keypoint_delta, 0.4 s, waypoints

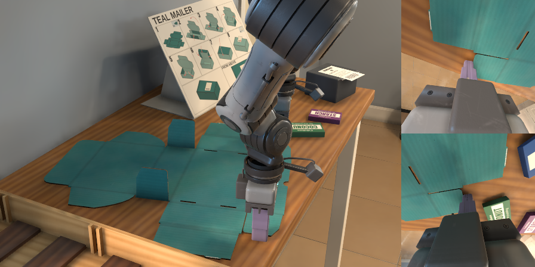R 195 595 1209, 0 100 0, 21 0 98, 0. L 110 595 809, 0 100 0, 21 0 98, 0. Base. Camera 1457, 0 43 90, 100 0 0

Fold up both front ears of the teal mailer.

R499490494499501495501501505 L497490504500501506498501497 B500500500
